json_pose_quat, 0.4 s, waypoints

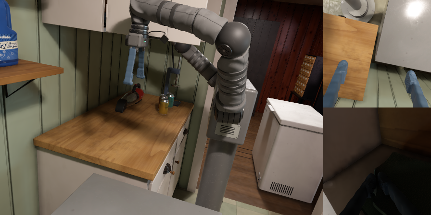R 700 91 606, 66 63 -42, 69 -72 1, 5. L 413 377 396, 0 0 -100, 0 100 0, 124. Camera 140 1185 579, 18 -93 -32, -96 -23 14
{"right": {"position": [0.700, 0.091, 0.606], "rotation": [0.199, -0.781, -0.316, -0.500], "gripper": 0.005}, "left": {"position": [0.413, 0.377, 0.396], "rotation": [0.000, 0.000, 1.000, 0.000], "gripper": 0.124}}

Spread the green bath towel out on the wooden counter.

{"right": {"position": [0.674, 0.092, 0.631], "rotation": [0.205, -0.782, -0.317, -0.496], "gripper": 0.007}}
